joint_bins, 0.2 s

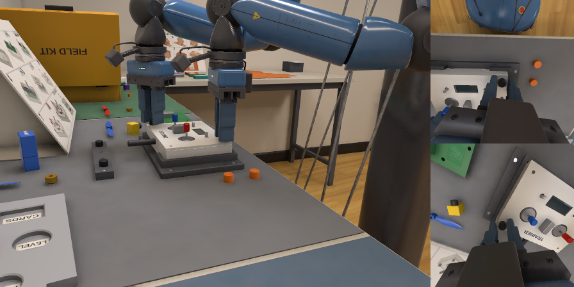R joints -15 10 92 0 -103 150, 482 -107 64, -1 0 -100, -70 71 0, 22. L joints -33 -3 108 0 -105 -150, 359 35 63, 0 0 -100, 5 100 0, 23. Torso joints 765. Base. Camera 543 634 238, -26 -92 -30, -96 26 3

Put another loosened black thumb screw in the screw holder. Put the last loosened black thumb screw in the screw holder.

128 127 129 128 130 170 22 129 127 129 129 128 84 20 128 128 128 128
